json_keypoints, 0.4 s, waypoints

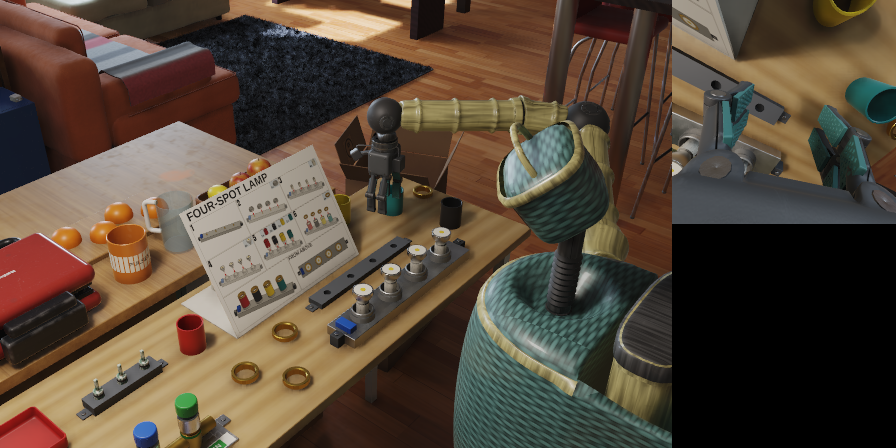R 674 -344 121, -2 0 -100, 23 -97 0, 76. Base. Camera -328 1010 1120, 55 -64 -54, -76 -65 -1
{"arm": {"points": [676.4, -343.8, 241.3, 663.5, -297.7, 121.2, 685.5, -390.9, 121.3]}, "base": [0.0, 0.0, 0.000]}

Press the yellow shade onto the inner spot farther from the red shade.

{"arm": {"points": [820.4, -347.7, 227.9, 808.8, -301.9, 107.7, 830.8, -395.1, 108.1]}}
